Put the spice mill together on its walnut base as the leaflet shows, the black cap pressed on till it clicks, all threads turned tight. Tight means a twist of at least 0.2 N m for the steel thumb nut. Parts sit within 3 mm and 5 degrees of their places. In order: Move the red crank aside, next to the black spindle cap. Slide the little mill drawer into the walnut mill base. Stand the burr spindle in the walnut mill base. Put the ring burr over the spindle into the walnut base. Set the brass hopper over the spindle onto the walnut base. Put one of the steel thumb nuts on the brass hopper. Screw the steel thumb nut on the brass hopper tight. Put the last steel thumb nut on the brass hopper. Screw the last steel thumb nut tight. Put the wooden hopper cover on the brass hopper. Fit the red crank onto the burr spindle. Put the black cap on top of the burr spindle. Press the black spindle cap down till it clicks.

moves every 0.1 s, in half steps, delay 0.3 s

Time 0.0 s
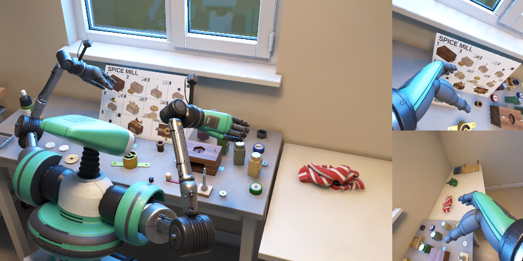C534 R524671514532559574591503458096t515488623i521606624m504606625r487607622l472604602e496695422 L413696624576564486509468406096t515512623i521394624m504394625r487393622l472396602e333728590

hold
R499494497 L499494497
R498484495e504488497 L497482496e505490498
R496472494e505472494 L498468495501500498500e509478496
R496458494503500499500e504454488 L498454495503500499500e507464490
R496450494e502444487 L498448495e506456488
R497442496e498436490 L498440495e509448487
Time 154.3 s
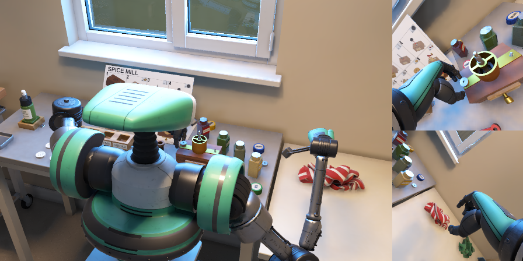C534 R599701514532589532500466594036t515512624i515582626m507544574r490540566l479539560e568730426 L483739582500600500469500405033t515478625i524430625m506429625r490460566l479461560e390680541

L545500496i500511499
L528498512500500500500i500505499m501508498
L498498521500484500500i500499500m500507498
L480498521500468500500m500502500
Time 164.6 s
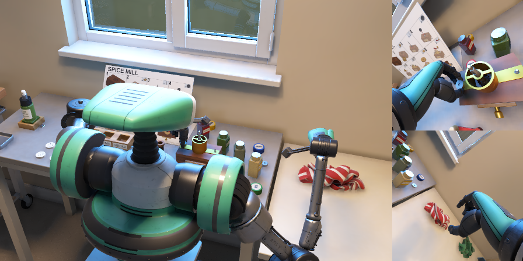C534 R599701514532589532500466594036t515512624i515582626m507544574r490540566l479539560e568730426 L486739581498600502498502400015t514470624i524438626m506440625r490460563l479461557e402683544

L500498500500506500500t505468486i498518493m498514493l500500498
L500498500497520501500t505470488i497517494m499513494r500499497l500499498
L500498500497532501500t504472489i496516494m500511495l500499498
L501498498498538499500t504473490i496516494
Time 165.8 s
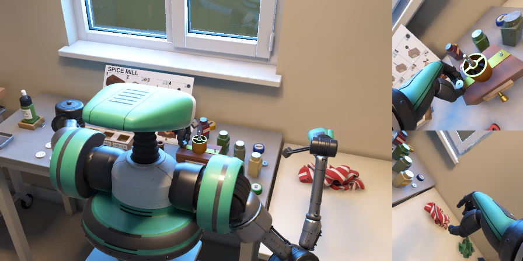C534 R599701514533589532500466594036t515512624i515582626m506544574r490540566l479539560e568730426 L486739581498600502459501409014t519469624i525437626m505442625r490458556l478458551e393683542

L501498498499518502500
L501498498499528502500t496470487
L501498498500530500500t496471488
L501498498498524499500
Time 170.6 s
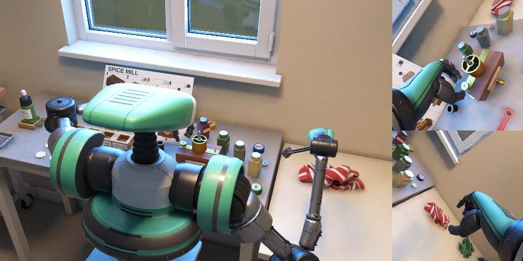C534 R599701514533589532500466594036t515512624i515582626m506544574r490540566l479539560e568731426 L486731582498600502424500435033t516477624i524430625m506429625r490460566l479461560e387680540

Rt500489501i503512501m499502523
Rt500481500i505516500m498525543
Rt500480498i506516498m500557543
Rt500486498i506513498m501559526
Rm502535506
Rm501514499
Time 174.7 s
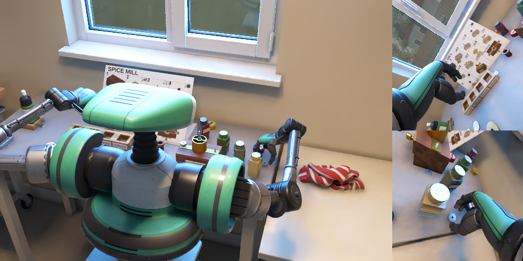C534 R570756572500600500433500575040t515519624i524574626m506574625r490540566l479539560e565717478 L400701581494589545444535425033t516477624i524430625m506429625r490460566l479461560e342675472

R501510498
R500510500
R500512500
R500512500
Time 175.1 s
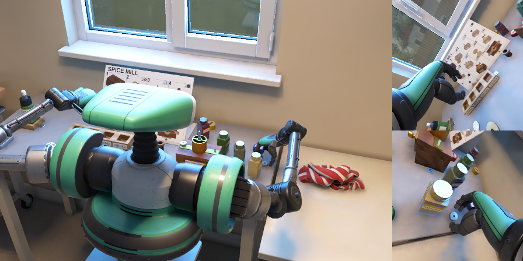C534 R571757572500600500433500574040t515519624i524574626m506574625r490540566l479539560e565717478 L400701581494589545444535425033t516477624i524430625m506429625r490460566l479461560e342675472

R500510500
R500506500
R500504500
R500506500
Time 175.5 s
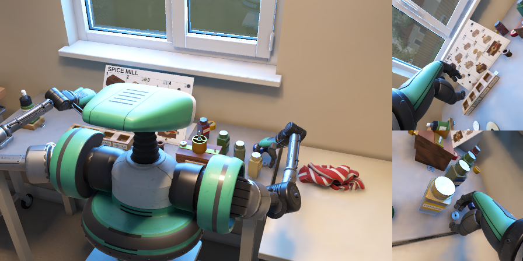C534 R571760572500600500433500574040t515519624i524574626m506574625r490540566l479539560e565718478 L400701581494589546444535425033t516477624i524430625m506429625r490460566l479461560e342675472

R500506500
R500506500
R500506500
R500508500
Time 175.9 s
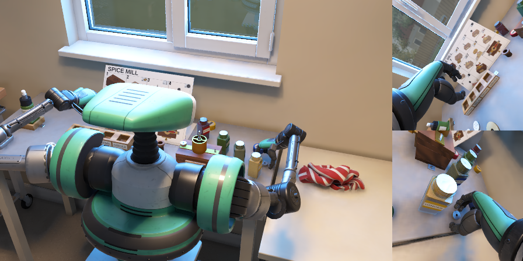C534 R571761572500600500433500574040t515519624i524574626m506574625r490540566l479539560e565718478 L400701581494589546444535425033t516477624i524430625m506429625r490460566l479461560e342675472

R500500500
hold
hold
hold
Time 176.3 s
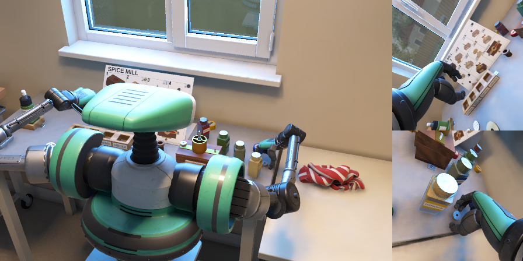C534 R570761572500600500433500574040t515519624i524574625m506574625r490540566l479539560e565718478 L400701580494589546444535425033t516477624i524430625m506429625r490460566l479461560e342675472

hold
Rt499500500
R501498498t500504500i500495500m500496500
R500494500t500505500
R502492501i500495500m500496500
Rt500504500i500495500m500496500
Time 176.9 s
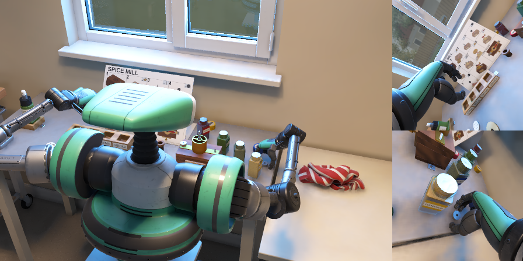C534 R570761572500600500433500574040t515519624i524574625m506574625r490540566l479539560e565718478 L400701581494589546444535425033t516477624i524430625m506429625r490460566l479461560e342675472

Rt500504500i500495500m500496500
Ri500495500m500496500
Rt500504500i500494500m500496500
Rt500504500i500495500m500496500
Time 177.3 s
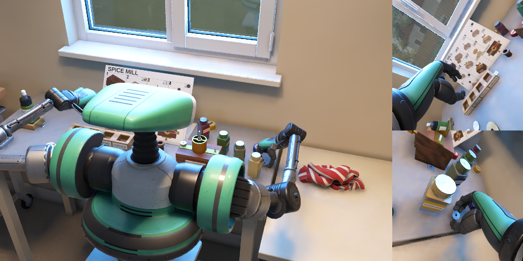C534 R571760572500600500433500574030t515524624i524568626m506569625r490540566l479539560e565718478 L400701581494589546444535425033t516477624i524430625m506429625r490460566l479461560e342675472

Rt500504500m500496500
Rt500499500i500500499m500496500
Rt500504499i500496499m500499500
Rt501514496i499492498m500496498r500500498l500500498
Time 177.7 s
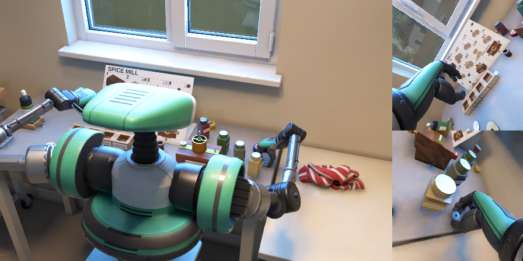C534 R571760572500600500433500574020t515528625i524562626m506564625r490540566l479539560e565718478 L400701581494589546444535425033t516477624i524430625m506429625r490460566l479461560e342675472

Rt502521493i498490497m500494496r500500497l501500497
Rt502520494m500493496
Ri498490496m500491496r500500497l501501497
Ri498489496m500491497r500500497
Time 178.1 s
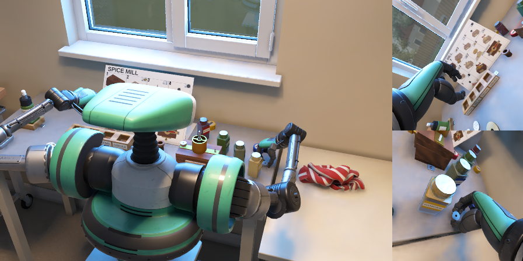C534 R571760572500600500433500574018t515529624i524561626m506563625r490540565l478539559e565718478 L400701581494589546444535425033t516477624i524430625m506429625r490460566l479461560e342675472

Rt502519494l501501498
R500498500t502520494r500500497l500500498
R498480499t502521493m500491496l500500498
R498458499i498489496r500501497l500500498
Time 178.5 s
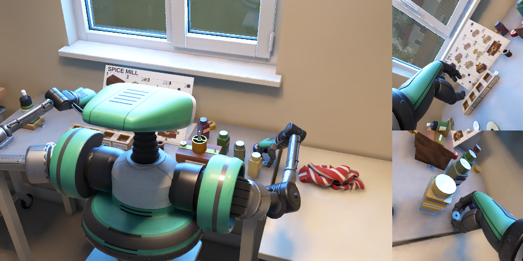C534 R571760572500600500433500574017t515530624i524561625m506563625r490540561l479540555e565718478 L400701581494589546444535425033t516477624i524430625m506429625r490460566l479461560e342675472

R493428501500502500500t502522493i498488496m499490496l500501498
R485406503500504500500r500501498
R471392508500508500500t503523492
R459392510500510500500m500489496r499501499l500501499
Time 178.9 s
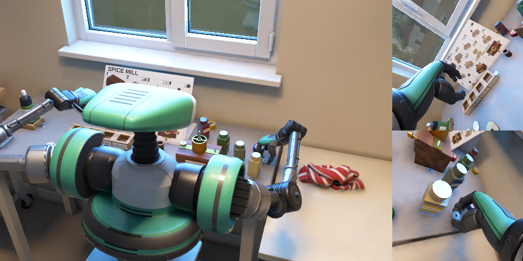C534 R570755572500600500433500574017t515530624i524561625m507563625r490541558l479540553e565717478 L400701581494589545444535425033t516477624i524430625m506429625r490460566l479461560e342675472

R441400515500512500500t503524491i498487495m500489495
R428410517498516499500t503525491m500488495
R419428521498518499500i497486495r500501499
R419444521500518500500
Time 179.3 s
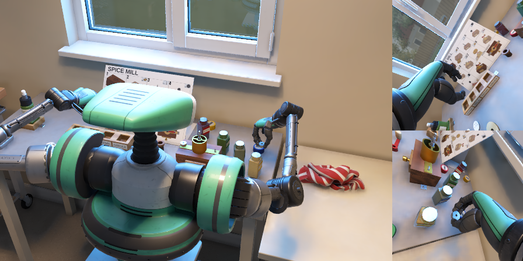C534 R565737573500600500436500577016t515530624i524561625m506563625r490541557l478541551e567713480 L400701581494589546444535425033t516477624i524430625m506429625r490460566l479461560e342675472

R427468519500516500500t502520494i497489497m500491496r500501499
R441486515502514501500t502517495i498490497m500492497
R464500509
R482506504
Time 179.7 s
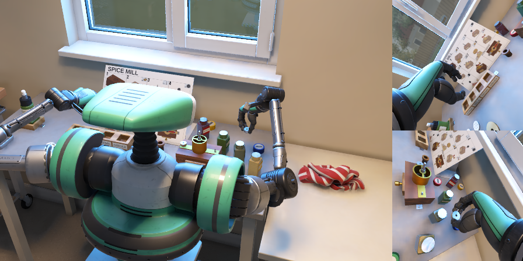C534 R548721578500600500447500585016t515530624i524560625m506562625r490543556l478542551e563711486 L400701581494589545444535425033t516477624i524430625m506429625r490460566l479461560e342675472

R497504501500502500500
hold
hold
hold
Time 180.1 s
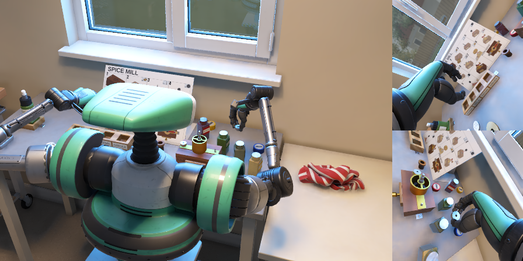C534 R541721580500600500451500587017t515530624i524560626m506563625r490543556l478542551e560712488 L400701581494589545444535425033t516477624i524430625m506429625r490460566l479461560e342675472

B498501500
B489505501
B475511501
B464515502
B462516502
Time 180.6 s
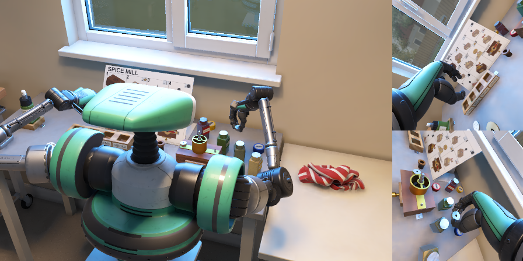C534 R541721580500600500452500588017t515530624i524560626m506563625r490543556l478542551e560712487 L400701581494589545444534425033t516477624i524430625m506429625r490460566l479461560e342675472

B468514502
B481509500
hold
hold
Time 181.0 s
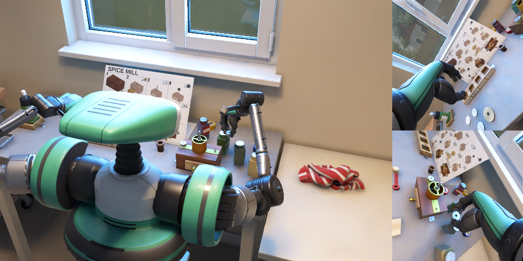C534 R532721570500600500451500587017t515530624i524560626m506563625r490543556l478542551e551712478 L390701570493589545444535424033t516477624i524430625m506429625r490460566l479461560e333675461

hold
hold
hold
hold
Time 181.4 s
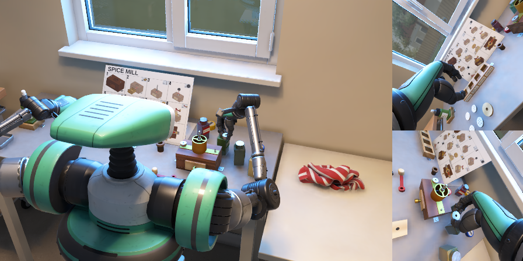C534 R529722567500600500451500587017t515530624i524560626m506563625r490543556l478542551e548712474 L387701567493589545444534424033t516477624i524430625m506429625r490460566l479461560e329675457

hold
hold
hold
hold
